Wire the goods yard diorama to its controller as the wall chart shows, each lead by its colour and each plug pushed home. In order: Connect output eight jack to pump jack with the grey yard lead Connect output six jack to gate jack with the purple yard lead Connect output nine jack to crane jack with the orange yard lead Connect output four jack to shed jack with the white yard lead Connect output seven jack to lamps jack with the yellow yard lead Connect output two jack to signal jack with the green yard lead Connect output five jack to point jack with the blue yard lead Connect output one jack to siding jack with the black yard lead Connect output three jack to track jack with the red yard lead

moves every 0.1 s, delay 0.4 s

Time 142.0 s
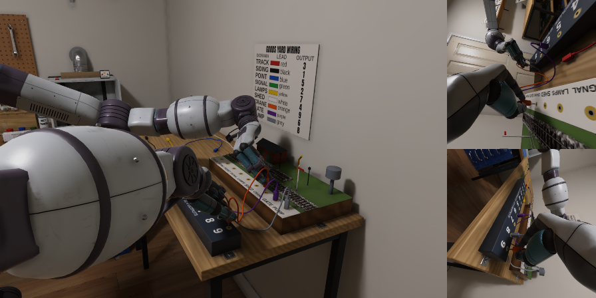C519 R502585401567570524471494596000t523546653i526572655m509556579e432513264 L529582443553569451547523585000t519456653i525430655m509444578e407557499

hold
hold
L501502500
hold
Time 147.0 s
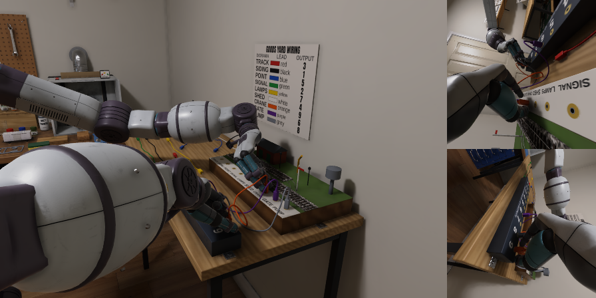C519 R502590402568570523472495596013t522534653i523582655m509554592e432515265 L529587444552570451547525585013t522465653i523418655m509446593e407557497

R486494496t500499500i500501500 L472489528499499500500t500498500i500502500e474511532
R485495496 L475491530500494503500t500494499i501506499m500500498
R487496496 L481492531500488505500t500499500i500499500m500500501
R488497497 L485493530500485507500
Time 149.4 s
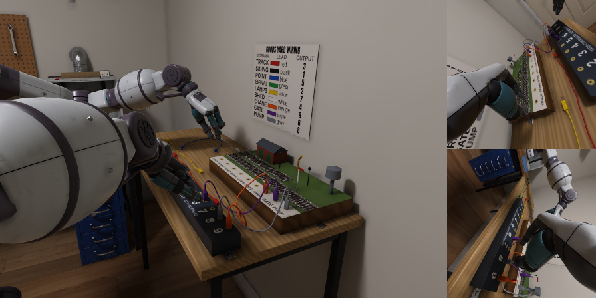C519 R481574410565572526466497594017t521532653i523584655m509554593e431513264 L491571516531594514428513569009t521463654i523421655m508446593e354555551

R496493510 L514505532495482503500
R496493510499499501500 L515505532495482503500
R496492510499498500500 L515504532494483503500
R496492510499498500500 L515504533494483503500
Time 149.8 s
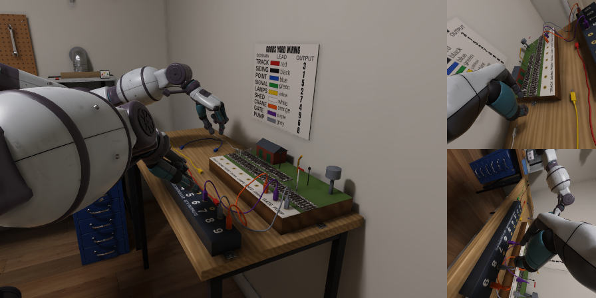C519 R478571415564572527463498593017t521532653i523584655m509554593e434513266 L494571531522597512412514546009t521463654i523421655m508446593e354553552

R496492510500498500500 L515504533495482503500
R496493510500498501500e508496507 L515504532495482503500
R496493510 L514506532495482503500
R496492510499499500500 L514506532495482503500
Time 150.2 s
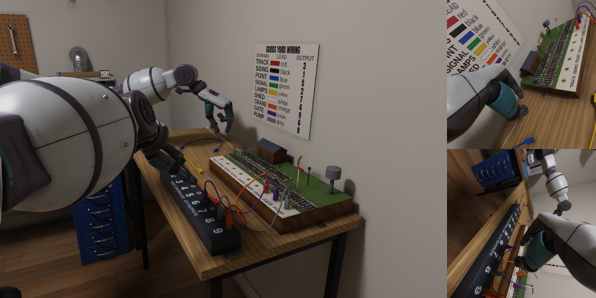C519 R477568419563573528461499592017t521532653i523584655m509554593e437514270 L500573545515599507403513521009t521463654i523421655m508446593e358552550

R495492510499498500500 L515508532495482503500
R496492510499498501500 L514512530495482503500
R496493510499498501500 L512517526495483503500
R496493509 L507522517496484503500
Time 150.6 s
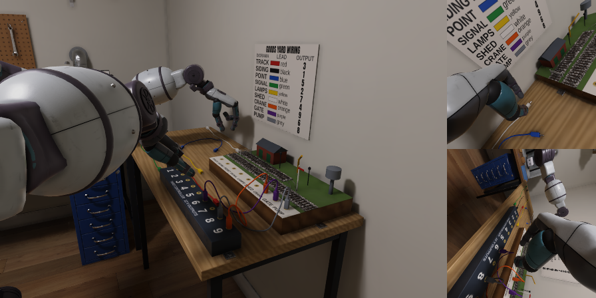C519 R475565423562573528459499591017t521532653i523584655m509554593e441513273 L505575558508600501401508493009t521463654i523421655m508446593e365550548

R496494508500499500500 L503525507497486503500
R498496504500499500500 L501517500498491502500
L500506498500497500500
R500500500 L500500499
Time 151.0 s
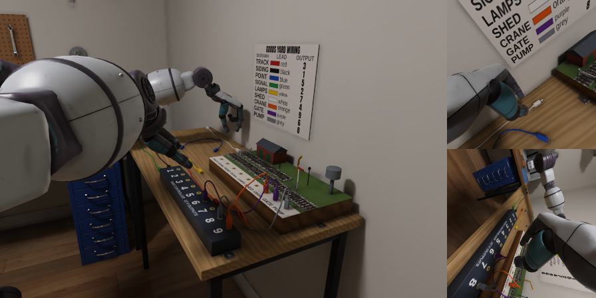C519 R473561427560574529456500590017t521532653i523584655m509554593e444512276 L510582569504600493405502468009t521463654i523421655m508446593e372549544

hold
hold
hold
L505510495e504499498
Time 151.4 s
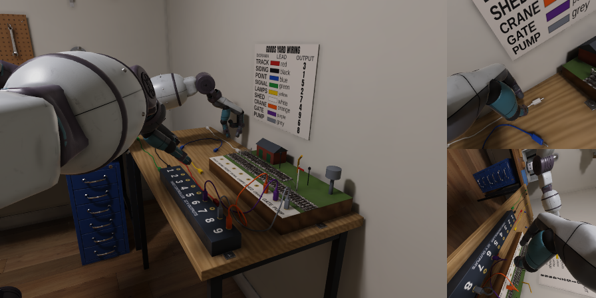C519 R472560428560574530456500590017t521532653i523584655m509554593e445512277 L510586569504600492408500461009t521463654i523421655m508446593e373550543

L510519491
L511522490
L508520493
L505517495500500500500
L502514498
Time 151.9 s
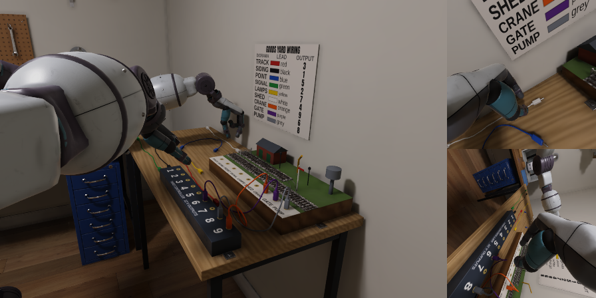C519 R472560429560574530456500590017t521532653i523584655m509554593e445512277 L511589568504600492408500461009t521463654i523421655m508446593e375551541

L501511499
L500510499
L500509500
L500507500
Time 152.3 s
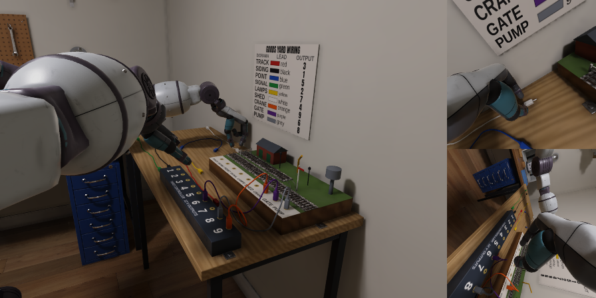C519 R472561429560574530456500590017t521532653i523584655m509554593e445512277 L514597565503600492408499461009t521463654i523421655m508446593e377553538

L500505500
hold
Lt500497499i500501500
Lt500493500i500504501
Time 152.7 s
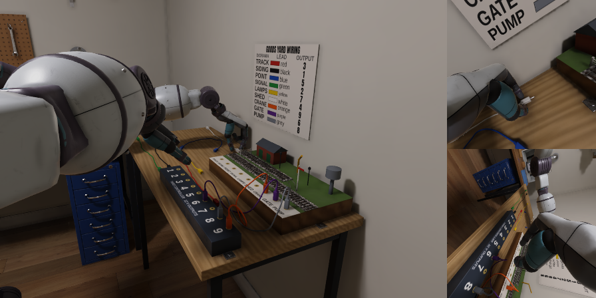C519 R472560428560574530456500590017t521532653i523584655m509554593e445512277 L514600565503600492408500461009t521464654i524422655m508446593e377554538

Lt500494500
Lt500496500i501505500
Lt500495500i501507500
Lt500495500i501508499
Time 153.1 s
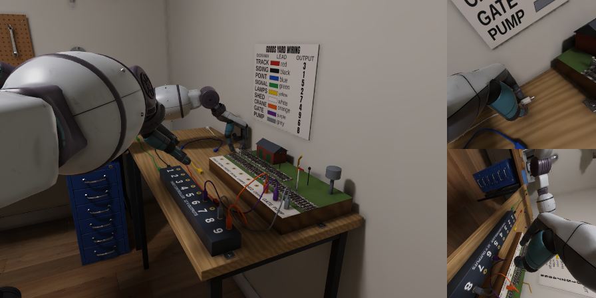C519 R472560428560574530456500590017t521532653i523584655m509554593e445512277 L515600565504600492408500461007t522461653i523422655m508446593e377554538

Li501508499
Lt500498499i501507498
Lt501492497i502512496m500500497
Lt501487495i503517494m500501496
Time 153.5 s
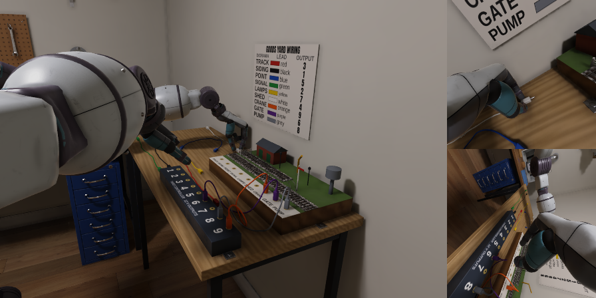C519 R472560428560574530456500590017t521532653i523584655m509554593e445512277 L515600565504600492408501461000t522456654i524426656m508446593e377554538

Lt502485495i503517494
Lm500500496
Lm501500496
Lm501500496
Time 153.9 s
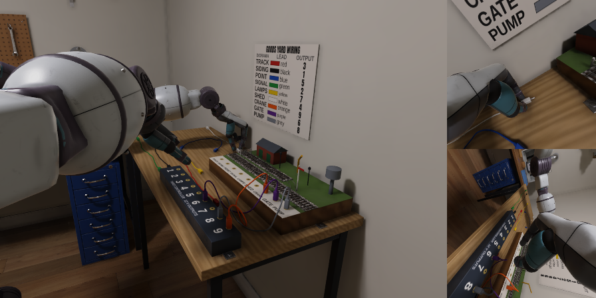C519 R472560428560574530456500590017t521532653i523584655m509554593e445512277 L515600565504600492408501461000t521456653i524428656m508446591e377554538

Lm500500496
L499504500
L499499500m500500496
L499491500
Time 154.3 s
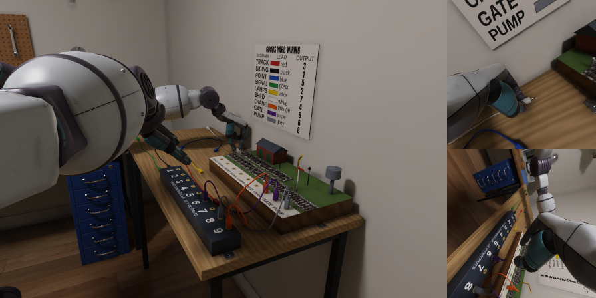C519 R472560428560574530456500590017t521532653i523584655m509554593e445512277 L515600565504600492408501461000t521455653i524428656m509446586e377554538

L499482499m500500497
L497475498
L490471493497500498500m500499498
L482468488494499495500
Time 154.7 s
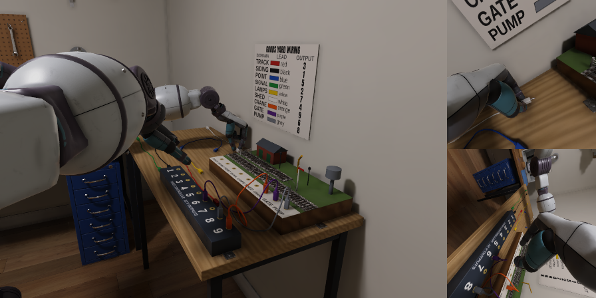C519 R472561429560574530456500590017t521532653i523584655m509554593e445512277 L514599565504600492408500461000t521455653i524429655m509446582e376554538

L473468482492498492500e462510520
L467469477490498490500m500499499
L463470475488499490500
L463471474487499490500
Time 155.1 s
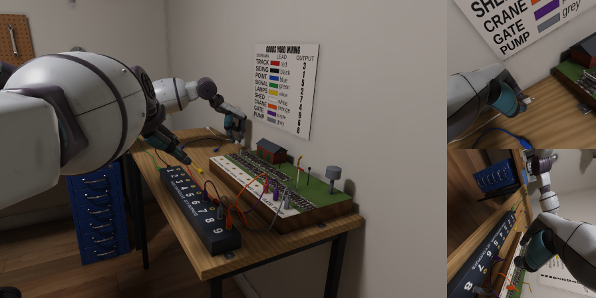C519 R472561428560574530456500590017t521532653i523584655m509554593e445512277 L511587562507599489408502460000t521455653i524429655m509445580e371554542

L463471474488499490500
L463472473488499490500
L463471473487499490500
L463471473487499490500e457509507
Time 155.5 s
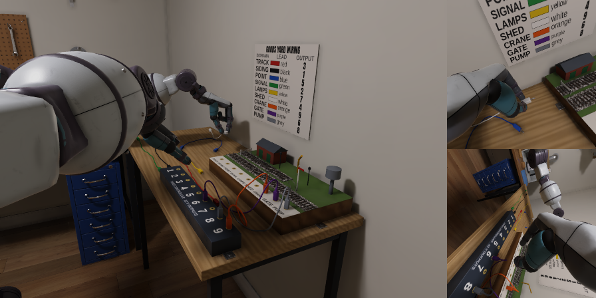C519 R472560429560574530456500590017t521532653i523584655m509554593e445512277 L497574551523594475410510457000t521455653i524429655m509444579e351560549

L463472473488499490500
R500499500 L463472474488499490500
R500494500 L466474475488499490500
R500489502500499500500 L469476477489499491500
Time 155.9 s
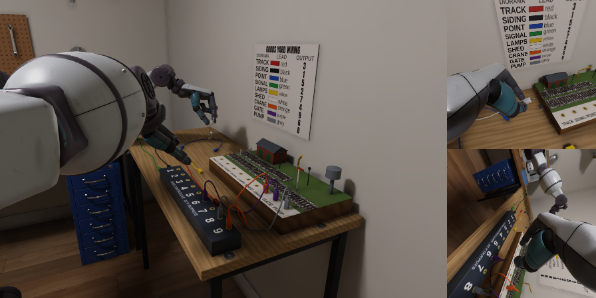C519 R472560429560574530456500590017t521532653i523584655m509554593e445512277 L482561539538584462414517452000t521455653i524429655m509444579e333565552

R500482512500497500500 L471478478490499492500
R499478524500496500500 L471478479491499492500
R498482539500495500500e528495536 L471476480490499491500
R497490549500495501500 L471473484490499491500
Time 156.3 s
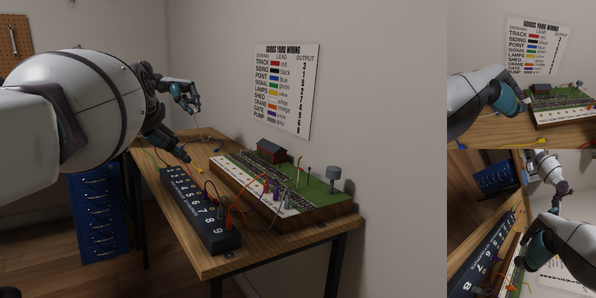C519 R472558429560574530455500589017t521532653i523584655m509554593e445512277 L468549528550571451418522447000t521455653i524429655m509444579e317569552

R497495554500495500500 L478470499490499491500
R496498554500495500500 L488469516490499490500
R496499553500495500500 L501475531489499490500
R496499553500495500500e523501552 L511483540490499491500t503486496i502515495
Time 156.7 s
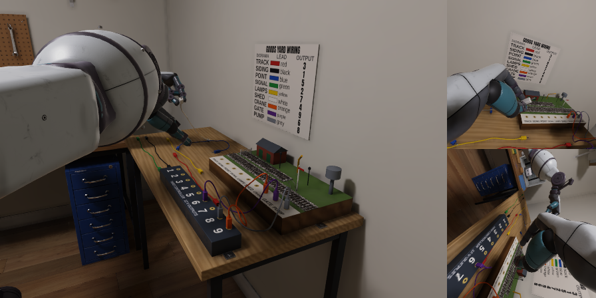C519 R471551444557574534449500586017t521532653i523584655m509554593e455510291 L456538519560557444422525442000t521455653i524429655m509444579e305573550

R496499553500495499500e520499552 L516487544493499493500
R496499553501495499500e517499551 L517487545496499496500
R496500553501494500500 L518487544
R496500553501494500500 L518486544
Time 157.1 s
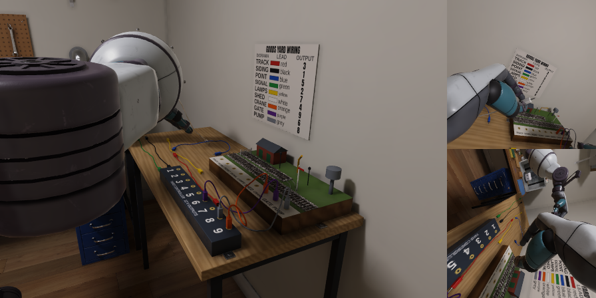C519 R469550467554575538443500582017t521532653i523584655m509554593e467512314 L456526529568540438427527438000t521455653i524429655m509444579e302574549

R497499553501495500500 L517486544t504485495
R497499553500495500500 L517486543
R496499553500495500500e504498551 L517484543
R496499553501495499500e501497550 L517481542
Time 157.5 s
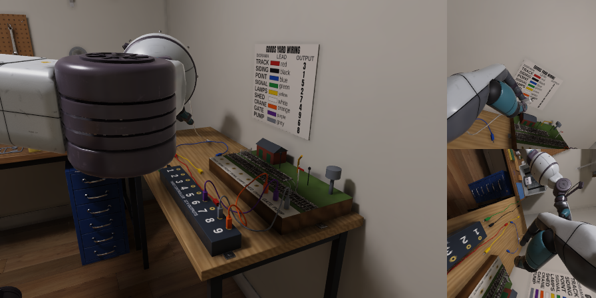C519 R467550490551575542436500577017t521532653i523584655m509554593e473512336 L463520548569535437428528436000t521455653i524429655m509444579e309569553

R496499552501495499500e499499549 L515475537
R496500552501494500500e496503551 L513468531
R497500552501494500500e494503551 L509461522
R497499553501495500500e492501550 L506454514
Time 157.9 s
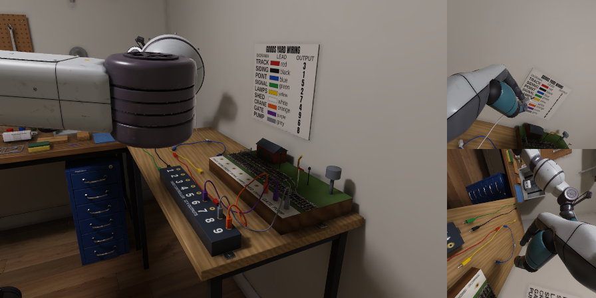C519 R465550513548575546431500572017t521532653i523584655m509554593e475511359 L470513567569535437428527436000t522455653i524428656m509444579e320563556

R496500553501495500500e489504551 L503453507
R496499552501495499500e486505551 L501451503
R497498549501495499500e484505548 L500454500
R498499544501496500500e484505544 L500459499
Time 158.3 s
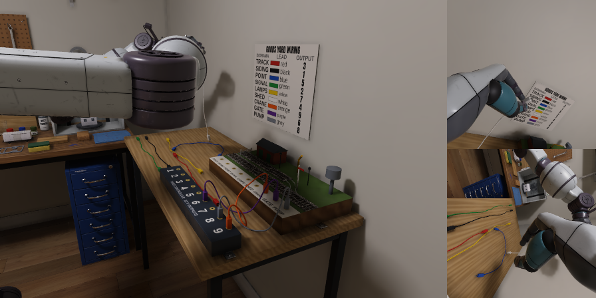C519 R463549536544575549425500566017t521532653i523584655m509554593e472512382 L474497577569535437428527436000t522455653i524428656m509444579e331553559

R499500537501497500500e485504536 L500466500
R499500528501498499500e487503528 L501474500
R500500516501499499500e492502515 L500484500
Re498501504 L500494499500500499500
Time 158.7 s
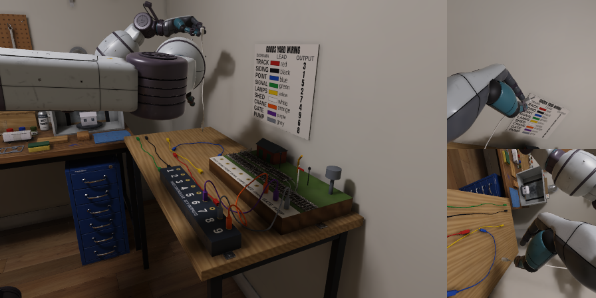C519 R461549557540575553420500561017t521532653i523584655m509554593e465514403 L474478578569535437428527436000t522455653i524428656m509444579e337542562

R501501499 L500500499t502486496
hold
hold
hold
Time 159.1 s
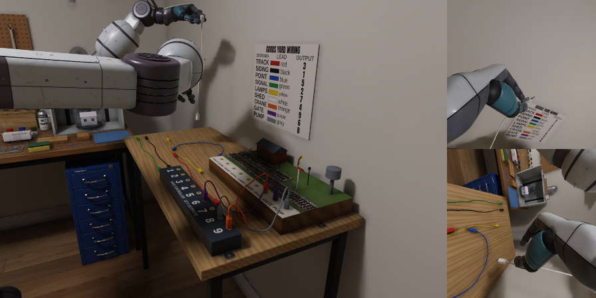C519 R460549565539575554419500559017t521532653i523584655m509554593e461515411 L474470578570535437428528436000t522455653i524428656m509444579e340538563

hold
hold
hold
hold
